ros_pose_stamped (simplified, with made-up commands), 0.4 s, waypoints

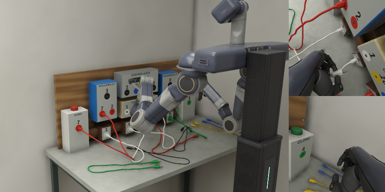R 511 -349 208, 40 -24 -89, 13 -94 31, 12, tips 17 28 106, 17 67 108, 6 43 74, -10 40 66, -21 39 59. L 582 84 162, 38 -61 -70, -5 -77 64, 3, tips 18 -34 106, 18 -58 108, 7 -46 62, -10 -43 55, -22 -42 50. Base. Camera -866 1221 769, 75 -61 -26, -63 -78 1
right_pose: {position: {x: 0.5110, y: -0.3491, z: 0.2075}, orientation: {x: 0.966, y: 0.096, z: 0.192, w: 0.143}}
right_gripper: {position: 0.0124}
right_thumb: {thumb_x: 0.0169, thumb_y: 0.0277, thumb_z: 0.1062}
right_index: {index_x: 0.0174, index_y: 0.0667, index_z: 0.1076}
right_middle: {middle_x: 0.0061, middle_y: 0.0435, middle_z: 0.0739}
right_ring: {ring_x: -0.0098, ring_y: 0.0400, ring_z: 0.0660}
right_little: {little_x: -0.0212, little_y: 0.0392, little_z: 0.0592}
left_pose: {position: {x: 0.5824, y: 0.0837, z: 0.1618}, orientation: {x: 0.920, y: 0.044, z: 0.192, w: 0.339}}
left_gripper: {position: 0.0031}
left_thumb: {thumb_x: 0.0177, thumb_y: -0.0340, thumb_z: 0.1060}
left_index: {index_x: 0.0182, index_y: -0.0585, index_z: 0.1083}
left_middle: {middle_x: 0.0067, middle_y: -0.0457, middle_z: 0.0620}
left_ring: {ring_x: -0.0101, ring_y: -0.0431, ring_z: 0.0553}
left_little: {little_x: -0.0220, little_y: -0.0422, little_z: 0.0502}
base: {forward: 0.0000, left: 0.0000, turn_left: 0.000}

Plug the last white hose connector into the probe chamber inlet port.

right_pose: {position: {x: 0.5111, y: -0.3492, z: 0.2075}, orientation: {x: 0.966, y: 0.096, z: 0.192, w: 0.143}}
right_gripper: {position: 0.0126}
right_thumb: {thumb_x: 0.0170, thumb_y: 0.0277, thumb_z: 0.1062}
right_index: {index_x: 0.0173, index_y: 0.0665, index_z: 0.1075}
right_middle: {middle_x: 0.0061, middle_y: 0.0437, middle_z: 0.0739}
right_ring: {ring_x: -0.0099, ring_y: 0.0399, ring_z: 0.0659}
right_little: {little_x: -0.0210, little_y: 0.0392, little_z: 0.0592}
left_pose: {position: {x: 0.6295, y: 0.0884, z: 0.1513}, orientation: {x: 0.916, y: 0.070, z: 0.200, w: 0.341}}
left_gripper: {position: 0.0000}
left_thumb: {thumb_x: 0.0202, thumb_y: -0.0545, thumb_z: 0.0940}
left_index: {index_x: 0.0227, index_y: -0.0384, index_z: 0.0943}
left_middle: {middle_x: 0.0067, middle_y: -0.0456, middle_z: 0.0616}
left_ring: {ring_x: -0.0102, ring_y: -0.0434, ring_z: 0.0551}
left_little: {little_x: -0.0213, little_y: -0.0414, little_z: 0.0507}
